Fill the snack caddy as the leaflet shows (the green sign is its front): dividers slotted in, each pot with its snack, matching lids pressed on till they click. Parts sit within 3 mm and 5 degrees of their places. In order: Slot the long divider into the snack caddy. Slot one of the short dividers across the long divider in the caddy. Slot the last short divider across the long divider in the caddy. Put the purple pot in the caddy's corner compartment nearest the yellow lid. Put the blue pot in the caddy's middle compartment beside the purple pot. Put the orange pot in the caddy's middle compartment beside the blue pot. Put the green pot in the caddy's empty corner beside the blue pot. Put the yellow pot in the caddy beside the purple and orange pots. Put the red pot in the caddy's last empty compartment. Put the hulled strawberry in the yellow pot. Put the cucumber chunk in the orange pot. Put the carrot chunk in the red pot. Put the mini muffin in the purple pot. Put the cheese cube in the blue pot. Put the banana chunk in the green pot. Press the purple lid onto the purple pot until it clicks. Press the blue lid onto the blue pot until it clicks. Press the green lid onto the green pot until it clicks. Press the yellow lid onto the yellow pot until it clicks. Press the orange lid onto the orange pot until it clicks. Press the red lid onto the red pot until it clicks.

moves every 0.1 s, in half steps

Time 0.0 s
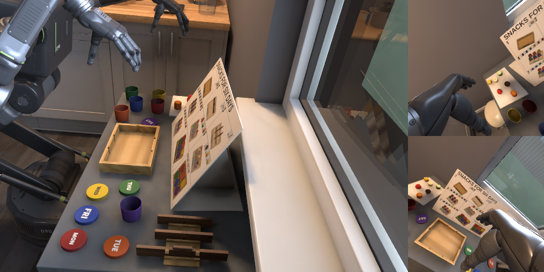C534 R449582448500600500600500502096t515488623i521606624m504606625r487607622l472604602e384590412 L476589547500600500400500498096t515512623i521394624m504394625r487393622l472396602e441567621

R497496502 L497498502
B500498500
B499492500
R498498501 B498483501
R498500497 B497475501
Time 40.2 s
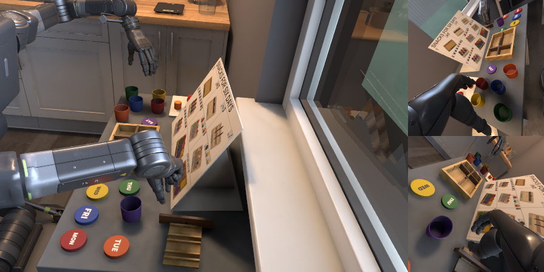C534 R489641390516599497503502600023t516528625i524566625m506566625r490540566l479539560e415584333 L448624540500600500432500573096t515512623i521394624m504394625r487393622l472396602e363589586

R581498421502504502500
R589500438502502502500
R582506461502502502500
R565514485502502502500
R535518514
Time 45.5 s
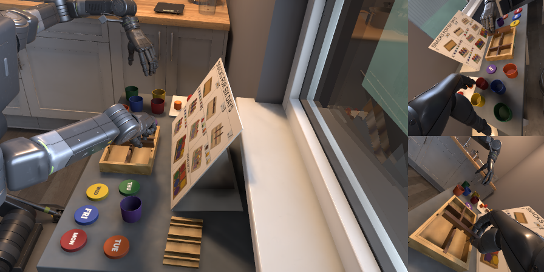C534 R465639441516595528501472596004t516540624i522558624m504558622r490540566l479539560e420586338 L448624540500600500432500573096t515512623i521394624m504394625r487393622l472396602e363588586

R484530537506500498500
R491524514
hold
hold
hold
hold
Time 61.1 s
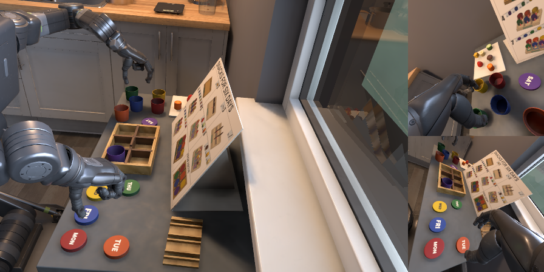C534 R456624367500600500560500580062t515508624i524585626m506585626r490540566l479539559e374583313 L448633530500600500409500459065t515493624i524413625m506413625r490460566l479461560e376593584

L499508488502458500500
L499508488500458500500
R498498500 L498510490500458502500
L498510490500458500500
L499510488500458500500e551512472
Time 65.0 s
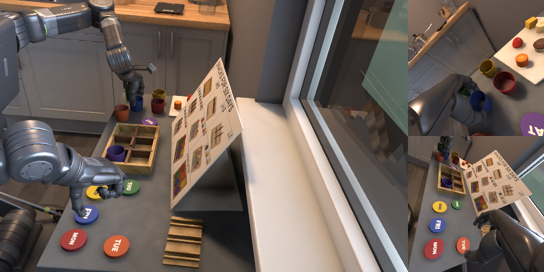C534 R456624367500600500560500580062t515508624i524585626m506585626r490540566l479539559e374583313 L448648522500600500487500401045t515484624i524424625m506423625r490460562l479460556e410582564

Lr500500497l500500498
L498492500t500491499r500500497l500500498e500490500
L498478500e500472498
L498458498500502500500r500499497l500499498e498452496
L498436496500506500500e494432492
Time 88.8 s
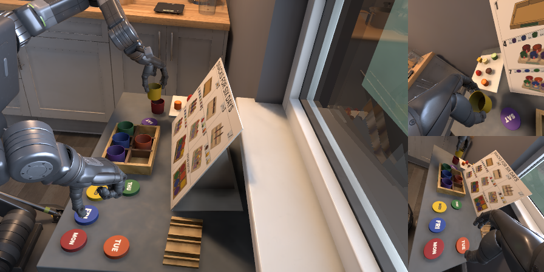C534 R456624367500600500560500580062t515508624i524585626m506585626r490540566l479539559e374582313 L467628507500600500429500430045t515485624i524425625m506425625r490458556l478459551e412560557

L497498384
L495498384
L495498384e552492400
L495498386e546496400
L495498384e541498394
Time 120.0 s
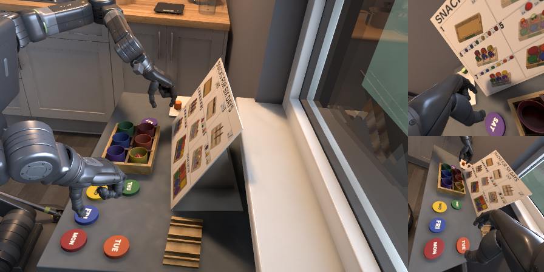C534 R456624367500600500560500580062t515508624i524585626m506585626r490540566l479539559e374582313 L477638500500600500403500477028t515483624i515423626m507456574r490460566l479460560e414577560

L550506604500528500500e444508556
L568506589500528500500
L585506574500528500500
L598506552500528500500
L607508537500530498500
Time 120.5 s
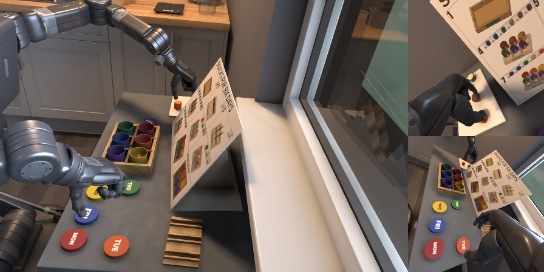C534 R456624367500600500560500580062t515508624i524585626m506585626r490540566l479539559e374583313 L496640518499600500400499501028t515483624i515423626m507456574r490460566l479460560e408580566

L611508523500530498500e554516448
L609508517500528498500e561522436
L604506512500526498500e563526427
L592510510500524498500
L572512505500518498500
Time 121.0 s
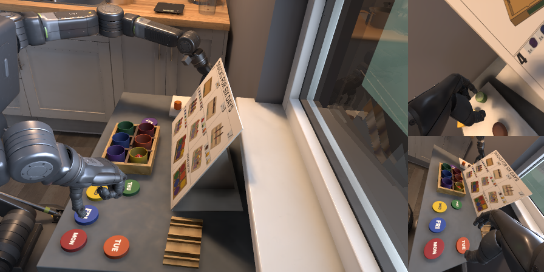C534 R456624367500600500560500580062t515508624i524585626m506585626r490540566l479539559e374583313 L522643523500600500403500523028t515483624i515423626m507456574r490460566l479460560e422585551

L550514502500512500500
L524510499500506500500
hold
hold
hold
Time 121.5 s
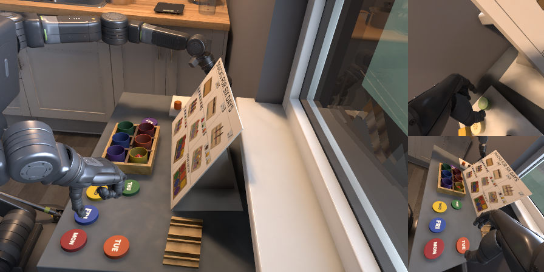C534 R456624367500600500560500580062t515508624i524585626m506585626r490540566l479539559e374583313 L526645523500600500404500527028t515483624i515423626m507456574r490460566l479460560e427589543

hold
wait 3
L496498500
hold
L498498500
hold
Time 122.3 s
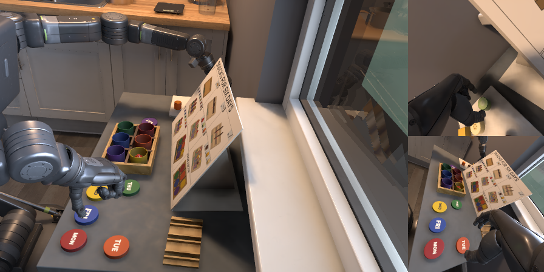C534 R456624367500600500560500580062t515508624i524585626m506585626r490540566l479539559e374583313 L526645523500600500404500527028t515483624i515423626m507456574r490460566l479460560e427589543

L498498500
L496512502t500495500i500506500
L496534502
L496546502t500495500i500506500
L498534500t500496500i500507500
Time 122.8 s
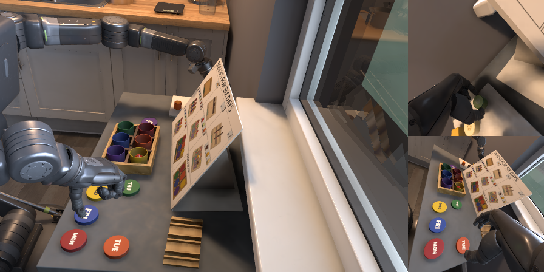C534 R456624367500600500560500580062t515508624i524585626m506585626r490540566l479539559e374583313 L526651522500600500404500527020t515478625i515430626m507456574r490460566l479460560e427592542

L500516502500502498500t500496500i500507500
L498504502t500495500i500507500
L496502502500500500500t501496499i501504499m500500499
Lt501494499i501506498m500500497r500500497l500500497
hold
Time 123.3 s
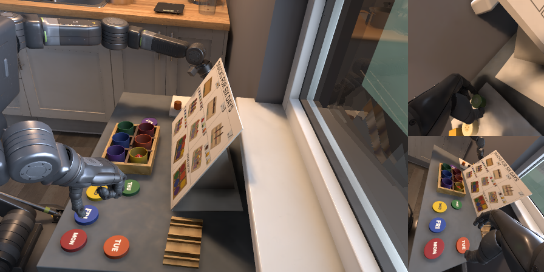C534 R456624367500600500560500580062t515508624i524585626m506585626r490540566l479539559e374583313 L526652522500600500404500527017t515476625i515433626m507456572r490460564l479460558e427594542

Lm500500497r500500497
Lm500500497r500500497l500500498
hold
Lm500500497r500499498l500499498
hold
hold
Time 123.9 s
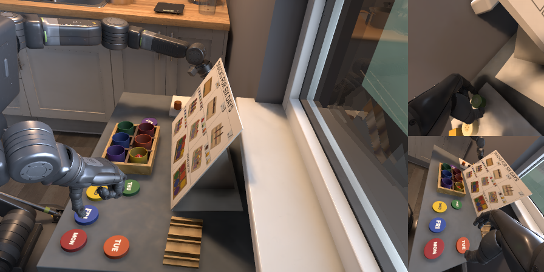C534 R456624367500600500560500580062t515508624i524585626m506585626r490540566l479539559e374583313 L526652522500600500404500527017t515476625i515433626m507456567r490459560l479459555e427594542

L498486502m500500499r499499498l500500499
L496470502
L484450499
L466438497e476456545
L434444493e455452572
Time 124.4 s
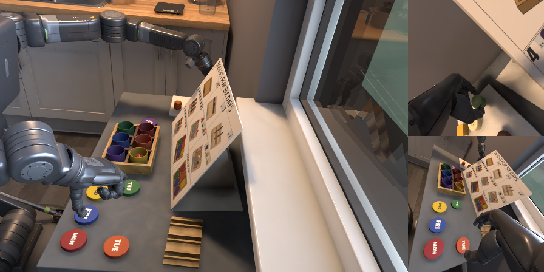C534 R456624367500600500560500580062t515508624i524585626m506585626r490540566l479539559e374583313 L523643522500600500404500527017t515476625i515433626m507456567r490458559l478459554e425589547

L406458490e438456585
L388478487e430468585
L385486485e429476575
L385492479e433484563
L387492469e440488552
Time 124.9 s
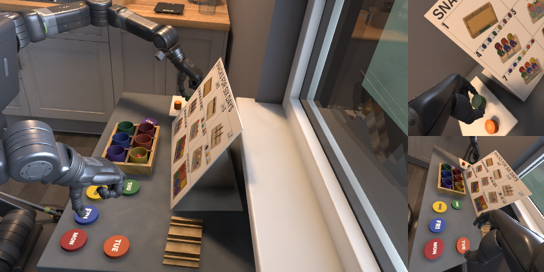C534 R456624367500600500560500580062t515508624i524585626m506585626r490540566l479539559e374582313 L496638518501600500404501527017t515476625i515433626m507456567r490458559l478459554e408581566

L394494453e454490536
L405492438
L421494421
L436494407
L452494398
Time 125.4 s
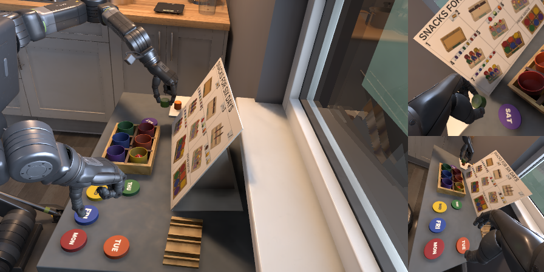C534 R456624367500600500560500580062t515508624i524585626m506585626r490540566l479539559e374582313 L476637500500600500404500527017t515476625i515433626m507456567r490458559l478459554e403579570

L462494392e552486454
L471494389e560486442
L473494387e565486431
L475494387t500494499e563492429
L475496391e559490422
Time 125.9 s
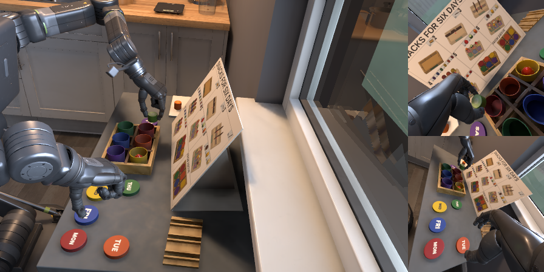C534 R456624367500600500560500580062t515508624i524585626m506585626r490540566l479539559e374583313 L470637473500600500404500527017t515476625i515433626m507456567r490458559l478459554e418576556

L476496399
L478500411
L483504431
L488508451
L493506474
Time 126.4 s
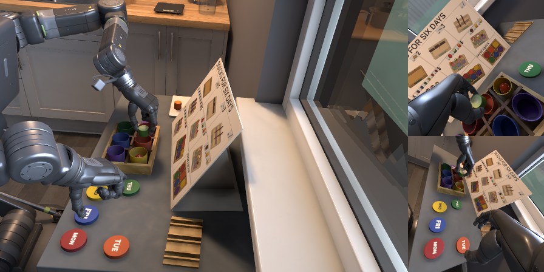C534 R456624367500600500560500580062t515508624i524585626m506585626r490540566l479539559e374582313 L466638455500600500404500527017t515476625i515433626m507456567r490458559l478459554e428576540

hold
hold
hold
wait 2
L498498504
hold
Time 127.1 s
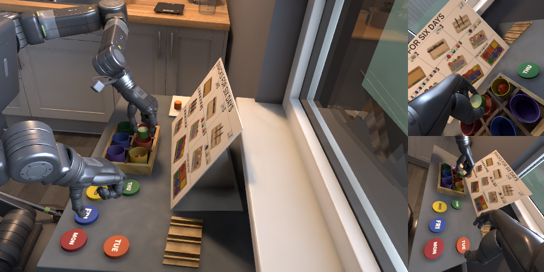C534 R456624367500600500560500580062t515508624i524585626m506585626r490540566l479539559e374582313 L466638454500600500404500527017t515476625i515433626m507456567r490458559l478459554e428577539

hold
hold
L498508502
L498518502
L498522502
L500516502
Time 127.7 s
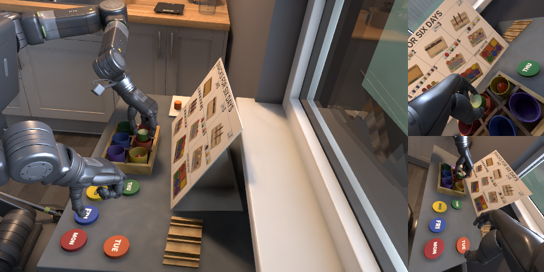C534 R456624367500600500560500580062t515508624i524585626m506585626r490540566l479539559e374582313 L466641454500600500404500527017t515476625i515433626m507456567r490458559l478459554e428579539

hold
L498500502
hold
hold
hold
Lt500497499i501503499
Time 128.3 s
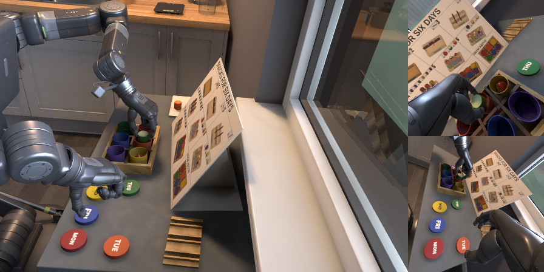C534 R456624367500600500560500580062t515508624i524585626m506585626r490540566l479539559e374582313 L466642455500600500404500527017t515476625i515433626m507456567r490458559l478459554e428579539

Lt500501500i500501500
Li500499500
Lt500501500i500498500
Lt500502500i500497500
Lt500503500i500497500
Lt500503500i500495500m500500503r500500502l500500502
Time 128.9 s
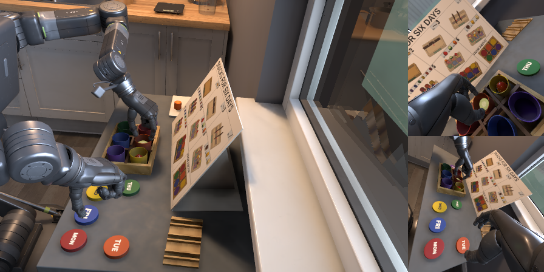C534 R456624367500600500560500580062t515508624i524585626m506585626r490540566l479539559e374582313 L466642455500600500404500527022t515479625i515429626m507456567r490458559l478459554e428579539

Lt500501500m500500505r500501505l501501504
Li500498500m500500506
Lr500501504l501501503
Lr500500502l500500502
Lm499500501r500500502
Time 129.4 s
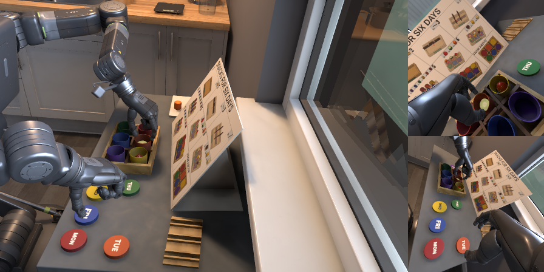C534 R456624367500600500560500580062t515508624i524585626m506585626r490540566l479539559e374582313 L466642455500600500404500527024t515481625i515426626m507456573r490459565l479461559e428579539

L498490502l500500501
L498472502e498478498
L503462516500502500500m500500501
L508464540500504500500
L515478571500506500500
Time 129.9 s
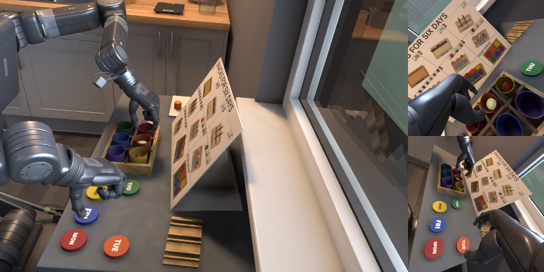C534 R456624367500600500560500580062t515508624i524585626m506585626r490540566l479539559e374582313 L467636459500600500404500529024t515480625i515426626m506456574r490459566l478461559e426576542

L520490593500510500500
L526500607500512500500e445504582
L527504611500512500500e441506580
L525504611500510500500e441508570
L525504611500510500500e439512565
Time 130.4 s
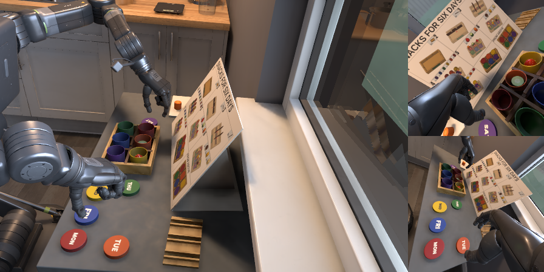C534 R456624367500600500560500580062t515508624i524585626m506585626r490540566l479539559e374583313 L473637485500600500407500537024t515480625i515426626m506456574r490459566l478461559e413577561

L527504611500512500500e442510556
L529506611500512500500e446512548
L531510609500512500500e454516538
L534510608500512500500e461516530
L536512602500510498500e469514523
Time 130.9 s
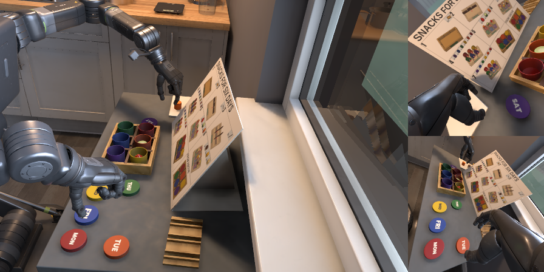C534 R456624367500600500560500580062t515508624i524585626m506585626r490540566l479539559e374583313 L481639511500600500411500546024t515480625i515426626m506456574r490459566l478461559e401580572

L536512590500510498500
L533518573500508500500
L526518553500506500500
L515518533500504500500
L505508514
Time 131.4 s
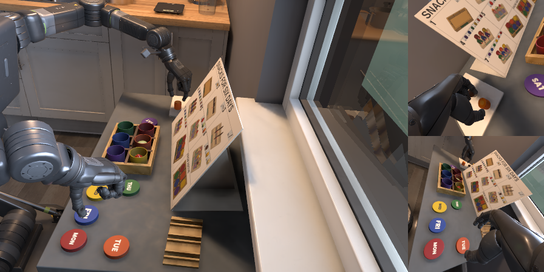C534 R456624367500600500560500580062t515508624i524585626m506585626r490540566l479539559e374583313 L488644525500600500414500551024t515480625i515426626m506456574r490459566l478461559e399584574

hold
L500498500
hold
L498502500t501496500i500504500
L498520498t501494500i500506500
L498540498i500506500
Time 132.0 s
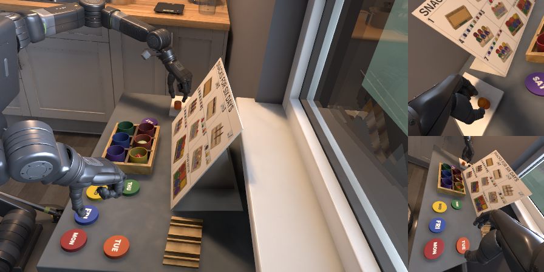C534 R456624367500600500560500580062t515508624i524585626m506585626r490540566l479539559e374583313 L488646525500600500414500551018t515476625i515430626m506456574r490459566l478461559e399585573

L498542498t500495500i500506500
L498526500t500495500i500506500
Li500506500
L498502502t500497499i500504499
Lt500494498i501507498m500500497r500500498l501500498
Lr500500497
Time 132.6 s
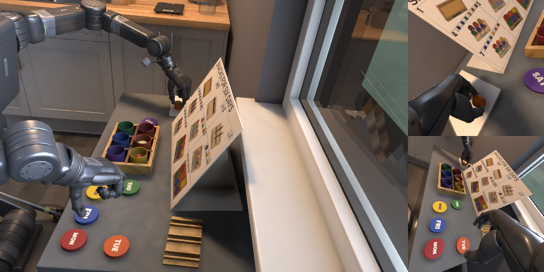C534 R456624367500600500560500580062t515508624i524585626m506585626r490540566l479539559e374583313 L488651525500600500414500551013t515473624i515435626m506456573r490459564l479461558e400587573

Lt500492498i501508498m500500497l501500497
Lt500493499m500500497r500500497
Lm500500497r500500497l500500498
hold
Lm500500497r500499498l500499498
hold
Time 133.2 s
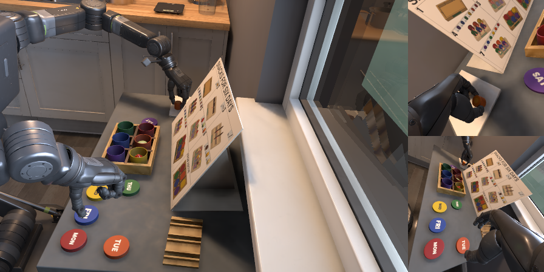C534 R456624367500600500560500580062t515508624i524585626m506585626r490540566l479539559e374583313 L488651525500600500414500551012t515473625i515435626m506456568r490459560l479460554e400587573

hold
L498486500
L496472498
L489458482500500498500e496478502
L478456463e496474502
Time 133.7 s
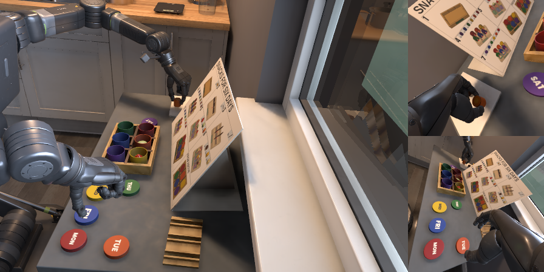C534 R456624367500600500560500580062t515508624i524585626m506585626r490540566l479539559e374582313 L487646523500600500414500551013t515473625i515435626m506456567r490459560l479460554e399585573

L467458439e504474496
L457468420
L456472406
L456478404
L458480402
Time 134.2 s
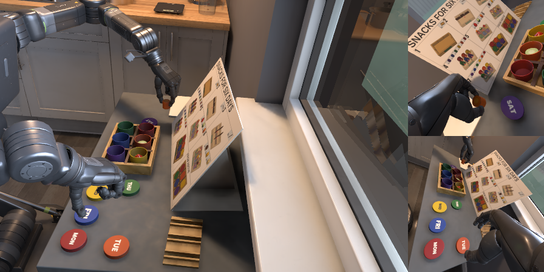C534 R456624367500600500560500580062t515508624i524585626m506585626r490540566l479539559e374582313 L477639502501600500414500551013t515473625i515435626m506456567r490459560l479460554e401581572

L458482400e537482470
L460484402e542480464
L462486404
L464488410
L467492423
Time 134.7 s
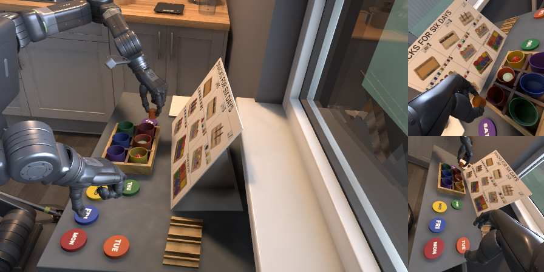C534 R456624367500600500560500580062t515508624i524585626m506585626r490540566l479539559e374583313 L469636479501600500414500551013t515473625i515435626m506456567r490459560l479460554e411577563

L474498441
L482504457
L489504478
hold
hold
hold
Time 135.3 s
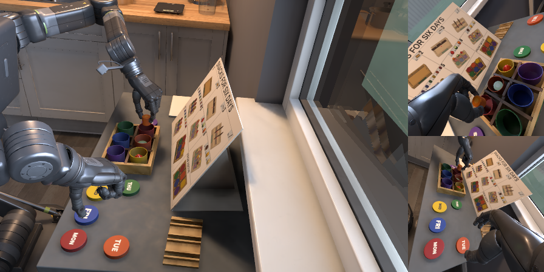C534 R456624367500600500560500580062t515508624i524585626m506585626r490540566l479539559e374583313 L465637471500600500414500551013t515473625i515435626m506456567r490459560l479460554e416577558

L500514502498500500500
L500528500e502508500
L500530502498500502500e502512500
L500518502t501493498i500507498r500499499e502508498
L498508502
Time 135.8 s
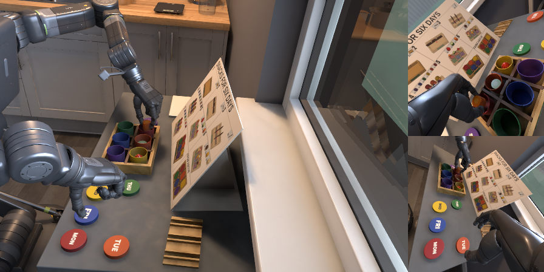C534 R456624367500600500560500580062t515508624i524585626m506585626r490540566l479539559e374582313 L466642471499600499414500551012t515473624i515435626m506456567r490458559l479460554e417579558

L498502502
hold
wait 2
Lt500496499i500503499
Lt500500501i500501500
Lt500501500i500499500
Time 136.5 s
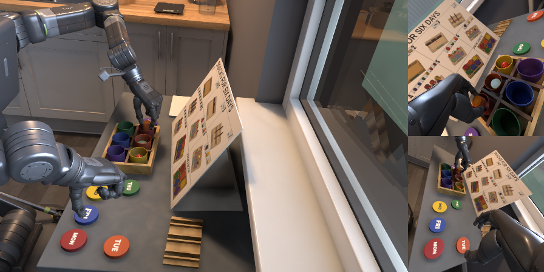C534 R456624367500600500560500580062t515508624i524585626m506585626r490540566l479539559e374582313 L466642471500600499414500551014t515474625i515434626m506456567r490458559l479460554e417580558

Lt500502500i500499500
Li500498500
Lt500503500i500497500
Lt500508500i500491500m500500502r500500502l500500502
Lt500507500l500501504
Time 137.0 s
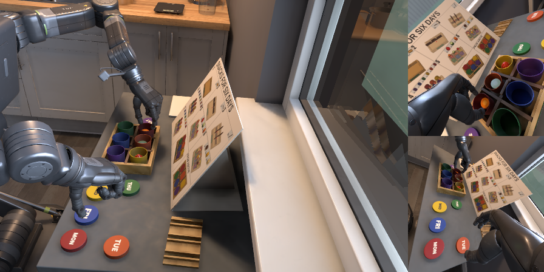C534 R456624367500600500560500580062t515508624i524585626m506585626r490540566l479539559e374582313 L466642471500600499414500551023t515480625i515427626m506456568r490458560l478460555e417580558

Li500494500m500500502
Lt500501500m500500505r500500502l501501503
Lm500500505l500500502
Lm500500504r500500502l500500502
Lm500500502r500500502
hold
